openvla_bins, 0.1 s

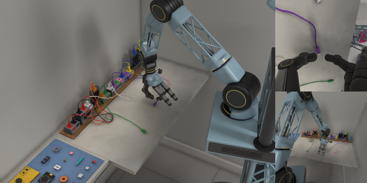R 104 44 2268, 17 87 46, 77 18 -62, 22, tips 0 -24 158, 30 125 157, 0 21 160, -30 125 157. Base. Camera 2290, -2 -79 -61

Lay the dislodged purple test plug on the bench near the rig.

128 127 128 129 127 128 27 128 128 128 128 128 128 128 128 128 128 128 128 128 128 128
